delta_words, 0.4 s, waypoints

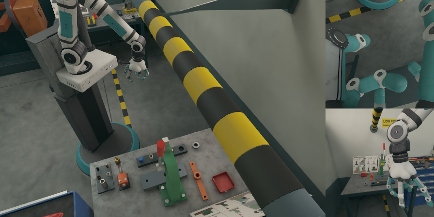R -186 796 1006, -16 98 9, 76 7 64, 73, tips 0 -37 147, 86 -28 147, 35 48 147, -22 30 147, 20 7 93. Base. Camera 1065, -2 73 68, 100 3 0

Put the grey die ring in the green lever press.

R right 60 down 76 near 25 tipaway 4 cw 33 tipright 5 open 1t500500500m500500500r500500500l500500500 B500500500
